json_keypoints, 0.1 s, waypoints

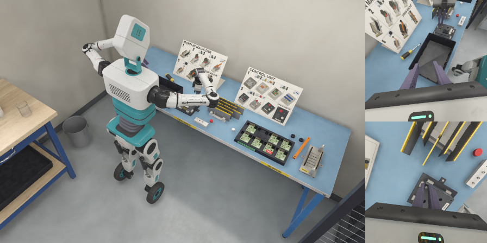R 468 -249 59, 0 0 -100, -92 -39 0, 13. L 366 159 251, 33 -47 -82, -82 -57 0, 48. Base. Camera -896 -994 1505, 57 36 -74, 57 -82 4
{"right": {"points": [467.8, -248.7, 179.0, 483.0, -242.5, 59.0, 452.8, -255.4, 59.0]}, "left": {"points": [326.2, 215.7, 349.0, 338.0, 139.5, 251.0, 393.5, 178.5, 250.8]}, "base": [0.0, 0.0, 0.000]}

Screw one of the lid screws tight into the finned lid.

{"right": {"points": [467.5, -248.9, 179.7, 478.1, -236.4, 59.7, 457.2, -261.7, 59.7]}, "left": {"points": [326.5, 216.0, 348.8, 337.9, 139.5, 251.0, 393.6, 178.2, 250.8]}}
